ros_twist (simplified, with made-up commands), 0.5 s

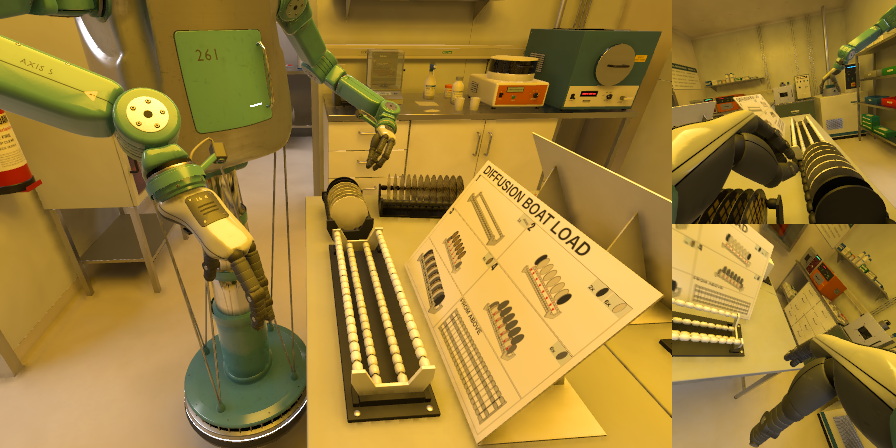R 487 -274 213, 0 0 -100, 100 0 0, 96, tips 15 -12 123, 21 106 124, 4 106 125. L 252 337 160, 1 -69 -73, -84 39 -38, 5, tips 16 -37 123, 21 -56 125, 4 -57 125. Base. Camera 818 -456 517, -57 65 -50, 75 66 1

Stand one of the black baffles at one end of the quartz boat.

right_twist: {linear: {x: 0.000, y: 0.000, z: 0.000}, angular: {x: 0.00, y: 0.00, z: 0.00}}
right_gripper: {position: 0.096}
right_thumb: {thumb_x: 0.000, thumb_y: 0.000, thumb_z: 0.000}
right_index: {index_x: 0.000, index_y: 0.000, index_z: 0.000}
right_middle: {middle_x: 0.000, middle_y: 0.000, middle_z: 0.000}
left_twist: {linear: {x: -0.046, y: -0.012, z: -0.034}, angular: {x: -0.03, y: 0.00, z: -0.02}}
left_gripper: {position: 0.009}
left_thumb: {thumb_x: 0.000, thumb_y: 0.003, thumb_z: 0.004}
left_index: {index_x: 0.000, index_y: -0.004, index_z: 0.001}
left_middle: {middle_x: 0.000, middle_y: -0.002, middle_z: 0.001}
cmd_vel: {linear: {x: 0.000, y: 0.000}, angular: {z: 0.000}}
